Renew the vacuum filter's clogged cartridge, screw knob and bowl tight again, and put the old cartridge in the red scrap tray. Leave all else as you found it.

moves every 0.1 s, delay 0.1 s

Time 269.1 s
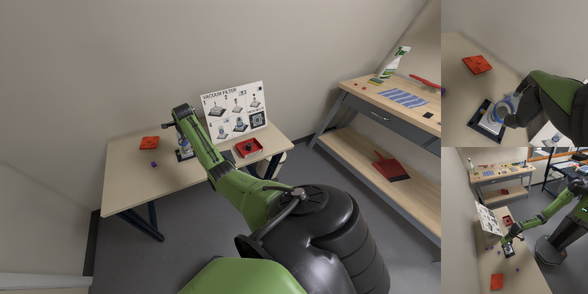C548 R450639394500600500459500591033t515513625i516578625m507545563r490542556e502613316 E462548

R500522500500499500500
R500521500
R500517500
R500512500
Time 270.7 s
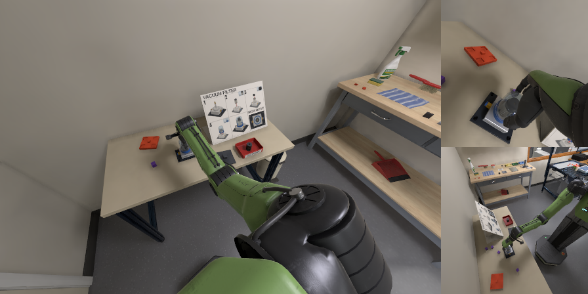C548 R450652394500600500459500591039t512510625i519582626m507545565r490541559e503615314 E462548

Rt483508499i518492500r500500502
Rt492510499i509491499
Rt501512501i499489499m500500501
Rt507515501i493486498r500500501
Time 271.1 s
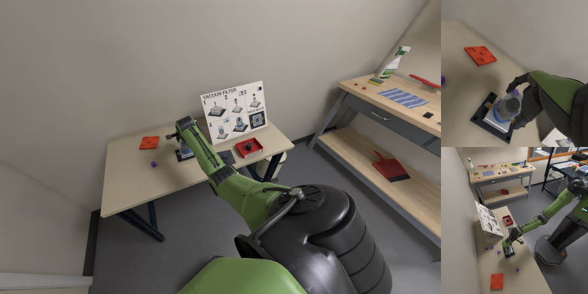C548 R449652394500600500459500591027t493517624i538572625m506545568r490541561e503615314 E462548

Rt511512501i492488498
Ri492489498m500500501
Rt511509501i491489498
Rt512509500i490490498
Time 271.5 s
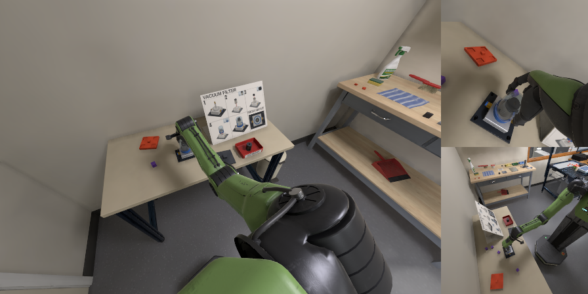C548 R449652394500600500459500591025t497519625i536572626m506545569r490541562e503615314 E462548

Rt513509499i489490497
Rt514510498i488490497r500500501
Rt515511498i489489497
Rt514513498i490488498
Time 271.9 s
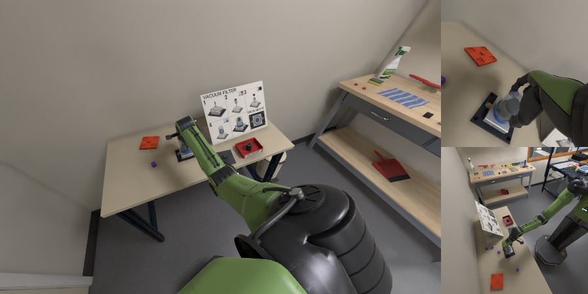C548 R449652394500600500458500591032t507514625i525576625m506545569r490541562e503615314 E462548

Rt512514498i492487498
Rt505500500i494500500
Rt502498500i497502500
Rt500495500i499504500
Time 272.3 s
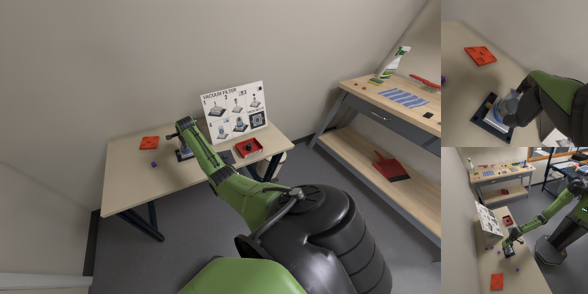C548 R449652394500600500458500591035t518513625i514579625m506545569r490541563e503615314 E462548

Rt497497500i502503500
Rt489499500i511501500
Rt480504500i519496500
Rt478508499i521492500
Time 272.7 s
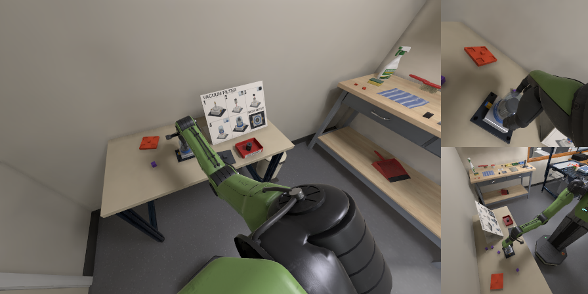C548 R449652394500600500459500591039t510509625i521582626m506545569r490541563e503615314 E462548

Rt485509499i514491500
Rt497511500i504490499
Rt506514501i495487498m500500501
Rt509517501i492486498
